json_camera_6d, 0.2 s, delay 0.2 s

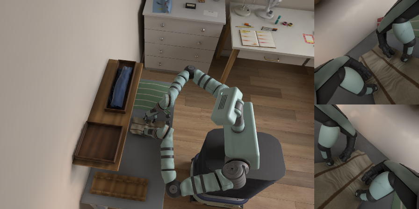R -45 111 1484, -8 71 70, -99 -1 -11, 23, tips 13 20 104, 18 55 105, 3 55 105. L -52 182 1435, -6 36 93, 97 25 -3, 20, tips 13 -23 105, 18 -55 106, 4 -55 105. Base. Camera 2111, 4 -55 -83
{"right": {"position": [-0.045, 0.111, 1.484], "rotation": [0.069, 0.706, -0.705, -0.994, -0.010, -0.108], "gripper": 0.023, "thumb": [0.013, 0.020, 0.104], "index": [0.018, 0.055, 0.105], "middle": [0.003, 0.055, 0.105]}, "left": {"position": [-0.052, 0.182, 1.435], "rotation": [0.246, -0.899, 0.363, 0.967, 0.253, -0.030], "gripper": 0.020, "thumb": [0.013, -0.023, 0.105], "index": [0.018, -0.055, 0.106], "middle": [0.004, -0.055, 0.105]}, "base": [0.000, 0.000, 0.000]}

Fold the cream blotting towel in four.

{"right": {"position": [-0.050, 0.111, 1.486], "rotation": [0.069, 0.705, -0.705, -0.994, -0.011, -0.109], "gripper": 0.010, "thumb": [0.012, 0.026, 0.105], "index": [0.018, 0.046, 0.105], "middle": [0.003, 0.048, 0.105]}, "left": {"position": [-0.059, 0.183, 1.436], "rotation": [0.246, -0.898, 0.364, 0.967, 0.254, -0.027], "gripper": 0.004, "thumb": [0.013, -0.031, 0.105], "index": [0.018, -0.046, 0.106], "middle": [0.004, -0.047, 0.106]}, "base": [0.000, 0.000, 0.000]}
